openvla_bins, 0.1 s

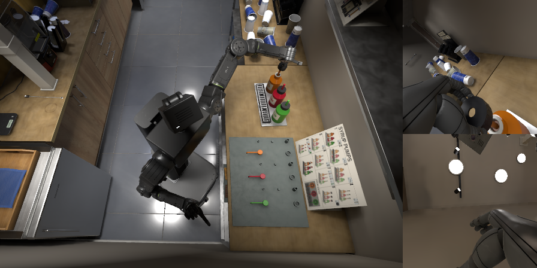R 7 340 837, 54 32 -78, -46 -66 -59, 81, tips 13 -10 103, 18 89 104, 3 90 105, -11 90 102, -24 88 86. L 512 -430 1313, 3 41 91, -32 87 -38, 46, tips 13 -8 105, 20 -67 105, 5 -67 105, -8 -35 47, -19 -35 42. Base. Camera 1275, -1 -42 -91

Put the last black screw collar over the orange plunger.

128 128 128 128 128 128 255 128 128 128 128 128 128 128 128 128 128 128 128 128 128 128 128 130 131 126 131 126 100 128 128 128 128 128 128 128 128 128 128 128 128 128 128 128 128 128 128
